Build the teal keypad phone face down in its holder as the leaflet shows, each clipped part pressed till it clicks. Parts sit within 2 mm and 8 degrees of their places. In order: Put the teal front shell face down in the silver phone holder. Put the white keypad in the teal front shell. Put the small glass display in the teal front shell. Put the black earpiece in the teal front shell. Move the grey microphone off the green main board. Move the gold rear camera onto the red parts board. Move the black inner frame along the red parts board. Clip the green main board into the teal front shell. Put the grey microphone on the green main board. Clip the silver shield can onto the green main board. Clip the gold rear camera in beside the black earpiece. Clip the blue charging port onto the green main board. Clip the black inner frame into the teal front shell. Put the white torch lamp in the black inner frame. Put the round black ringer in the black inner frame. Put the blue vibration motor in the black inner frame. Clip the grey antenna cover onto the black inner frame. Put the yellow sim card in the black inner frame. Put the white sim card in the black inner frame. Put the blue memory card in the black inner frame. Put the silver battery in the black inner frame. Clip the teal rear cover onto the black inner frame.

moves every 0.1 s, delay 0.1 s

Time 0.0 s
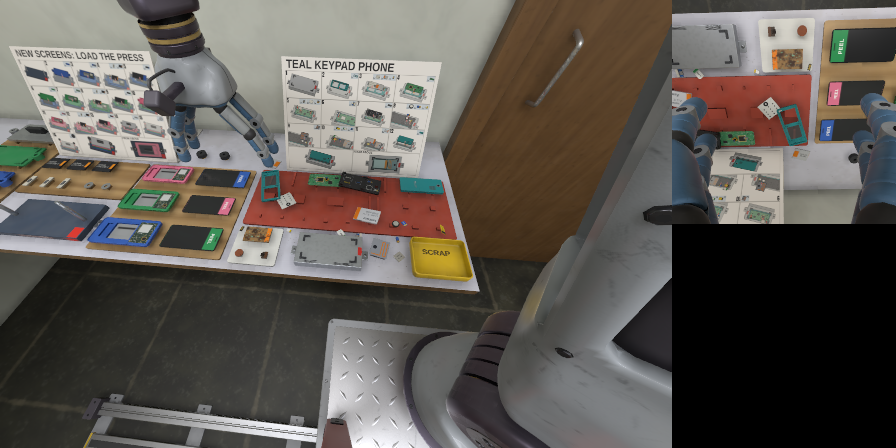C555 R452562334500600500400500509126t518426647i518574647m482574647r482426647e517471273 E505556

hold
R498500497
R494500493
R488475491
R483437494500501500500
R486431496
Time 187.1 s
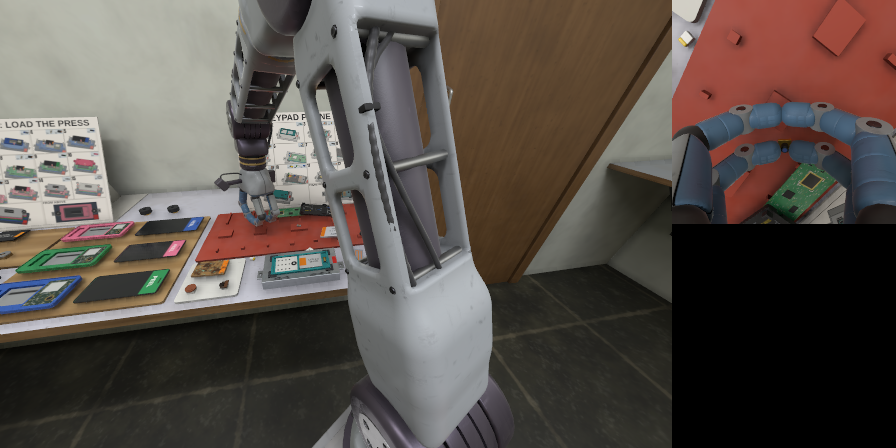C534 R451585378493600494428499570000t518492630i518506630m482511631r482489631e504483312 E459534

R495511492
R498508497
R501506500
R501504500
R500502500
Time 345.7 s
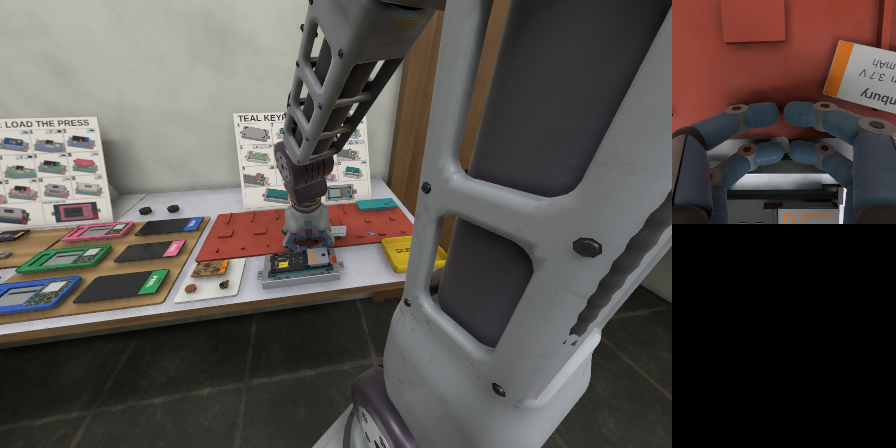C534 R487591362494596528599502517002t518490631i518507631m482511631r482492631e526473280 E459534

Rt500504500r500503500
Rt500505500
Rt500501498i500496497m500496498r500503498
Rt500502498i500495497m500495498r500504498
Rm500495498
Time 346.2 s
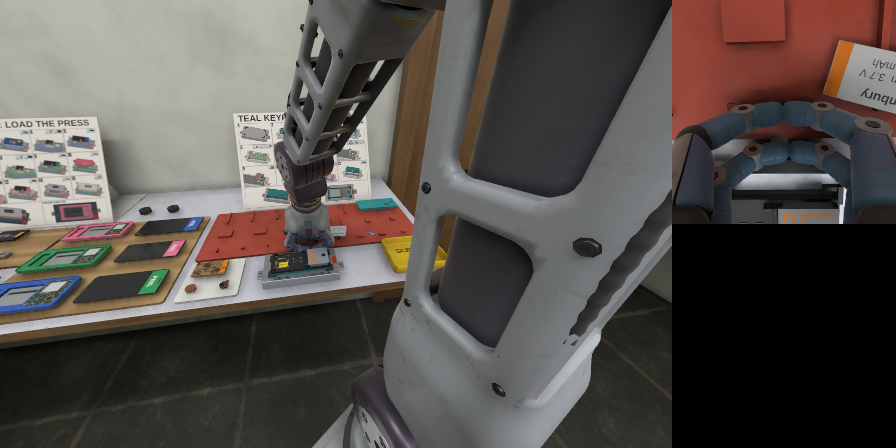C534 R487591362494596528599502517000t518493631i518506631m482510630r482497630e526473280 E459534

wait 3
R500498500t500502499r500502499
R499497500t500500499i500498498m500498499r500500499
R498497500t500495500i500505500m500503500r500494500
R498498500t500491500i500511500m500507500r500488500
Rt500491500i500512500m500508500r500488500
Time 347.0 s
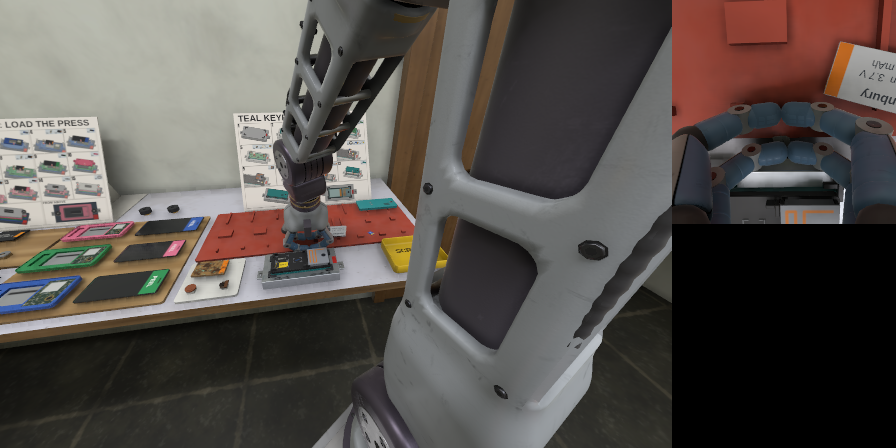C534 R486590362494596527599502517001t518490630i518507630m482511630r482494630e527473279 E459534

Rr500491501
Rt500498500i500504500
hold
Rt500502500i500499500m500499500r500501500
R500502500500500499500r500501500
R500504500501499499500t500501500
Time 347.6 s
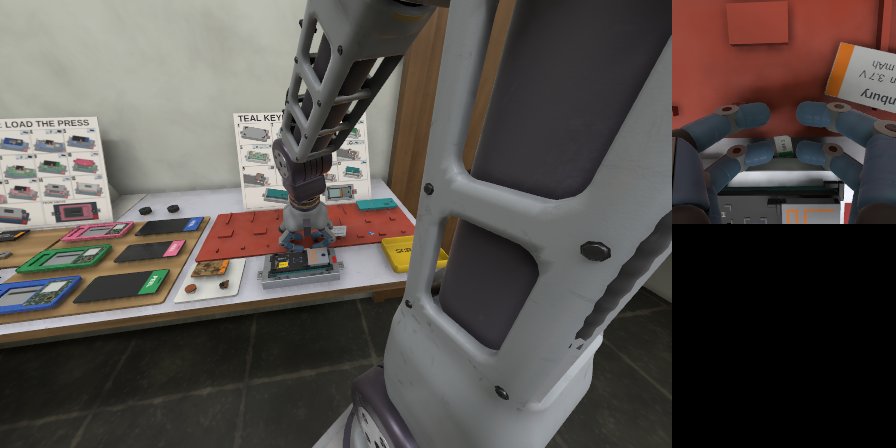C534 R486590362494596528599502517018t518483630i518517630m482517630r482483631e527473279 E459534

R499505500
R500503500
hold
hold
hold
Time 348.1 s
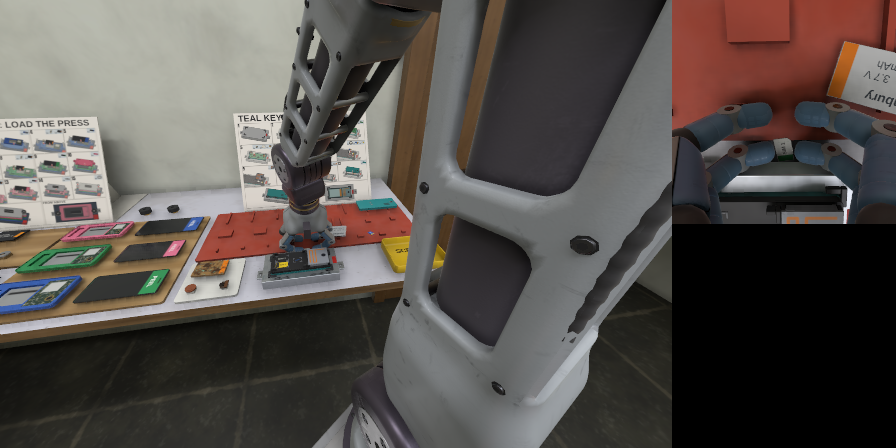C534 R486592362494596528598501518016t518484630i518516630m482516630r482484631e526473280 E459534

Rt500503500i500497500m500497500r500504500
Rt500504500i500495500m500496500r500505500
Rt500504500m500495500r500505500
Rt500504500i500495500m500495500r500505500
Rt500503500i500495500m500498500r500502500
Rt500503500i500495500m500501500r500500499
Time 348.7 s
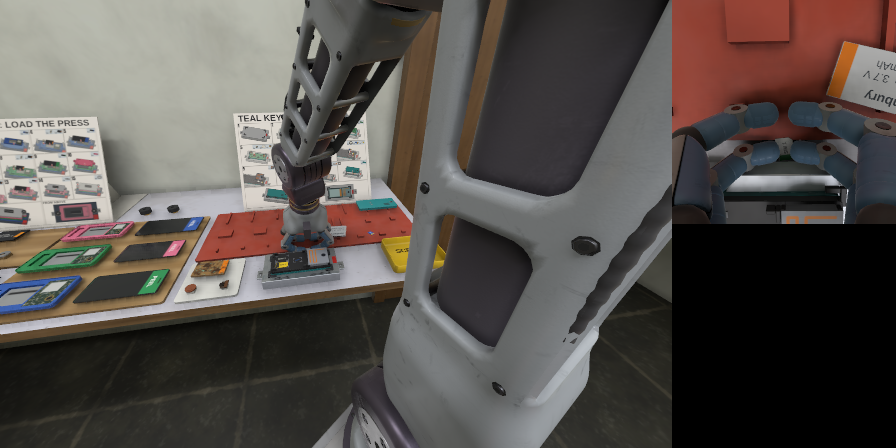C534 R486592362494596528598501518005t518489630i518511630m482512631r482488631e526473280 E459534

R500501500t500504500i500495500r500500499
Rt500504500i500496500
Rt500504500
Rt500500499i500498498m500498499r500502499
Rt500500498i500497497m500496498r500503498
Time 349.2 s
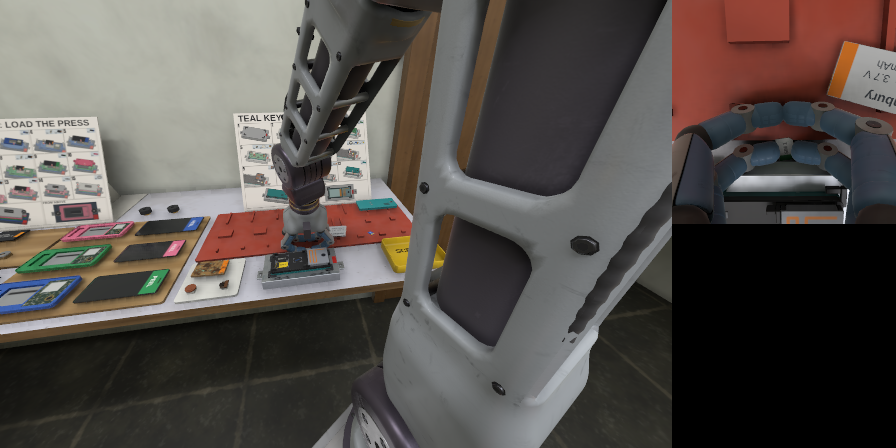C534 R486592362494596528598501518000t518493631i518506631m482513631r482488630e526473280 E459534

Rt500501498i500496497m500495498r500504498
Ri500496499r500504499
Ri500497499m500496499
hold
hold
R500498500
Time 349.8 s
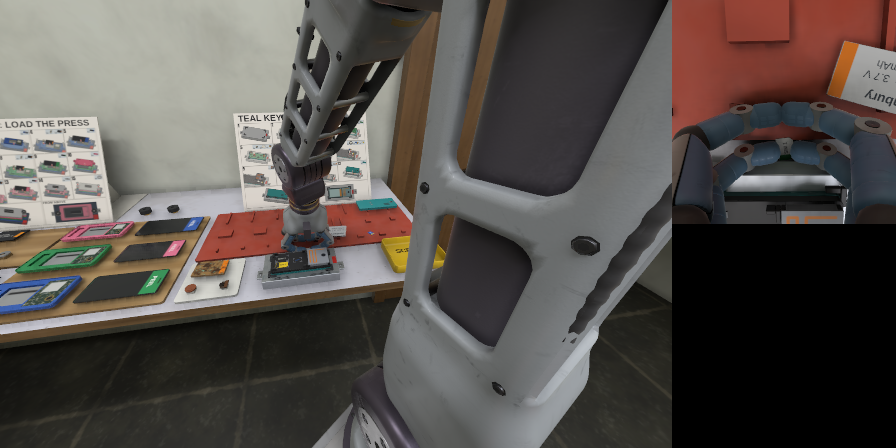C534 R486592362494596528598501518000t518492630i518505630m482513631r482489630e526473280 E459534

R500496500
R500493500
R500491500
hold
hold
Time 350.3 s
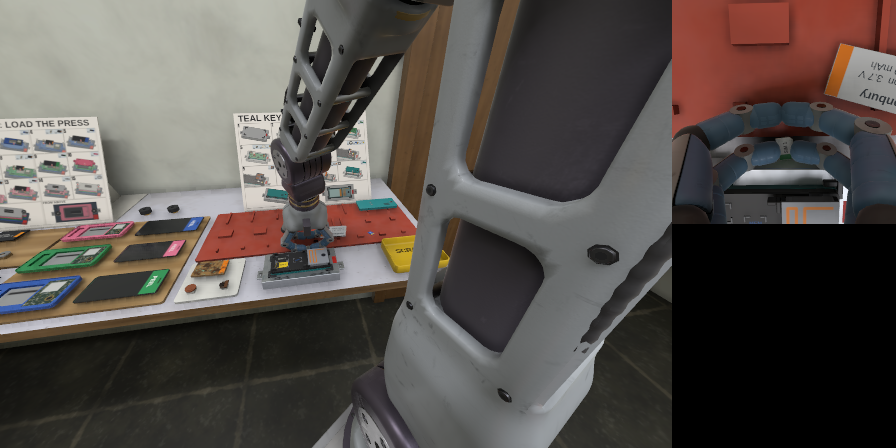C534 R486589362494596528598501518000t518492630i518505630m482513631r482489631e527473278 E459534

hold
R500498500
R500493500500499500500
R500487500500496500500
R500487499499483499500t500501499
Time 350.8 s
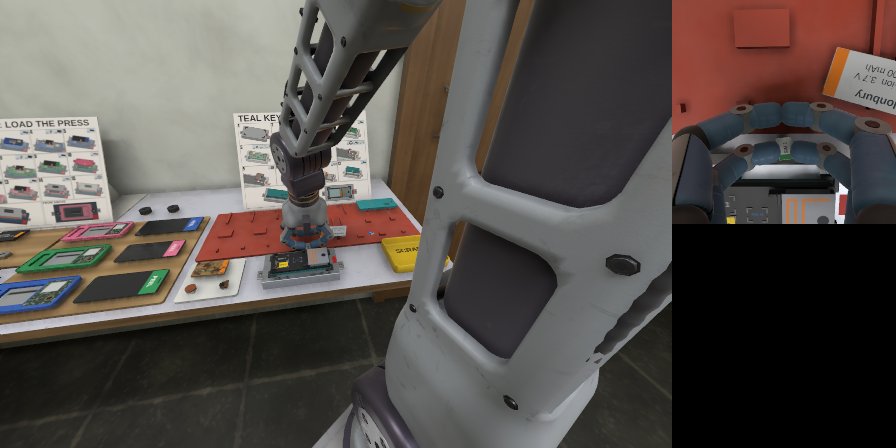C534 R486587362494596528598501519000t518492630i518505630m482513631r482489631e528473277 E459534

R500491497499469499500
R499495496499461499500
R499496496499459499500
R498497496499457499500
R498497495499456499500
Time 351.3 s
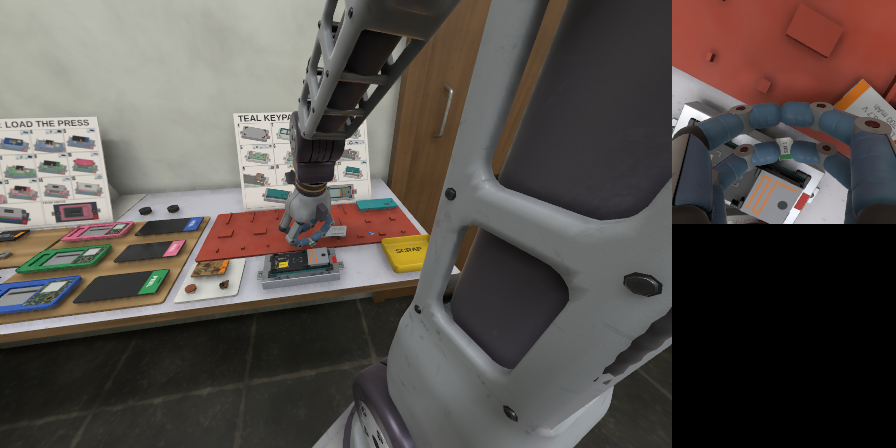C534 R485583360482596520573500569000t518492630i518505630m482513631r482489631e529473274 E459534

R498498495499455498500
R498498496500455498500
R498499496500455499500
R498499495500455499500
R498499495500455498500
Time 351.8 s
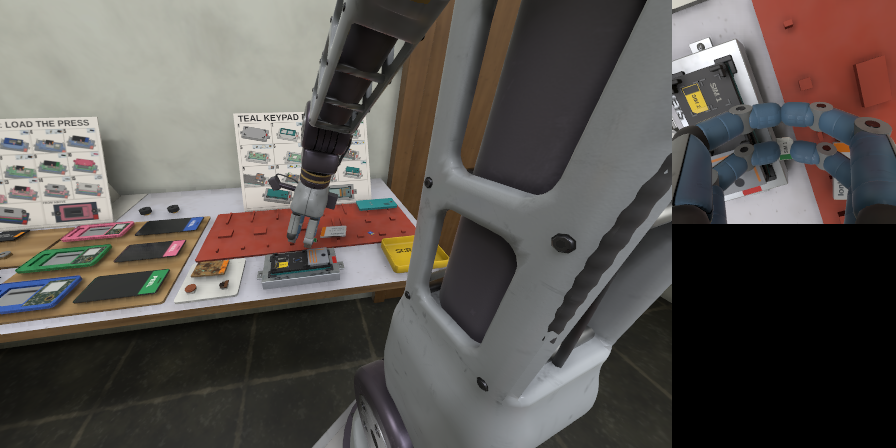C534 R484582357475597502503499600000t518492630i518505630m482513631r482489631e527473279 E459534

R498499496501456498500
R498499496501456499500
R497500495501456499500
R497500495501455499500
R497500495501456499500
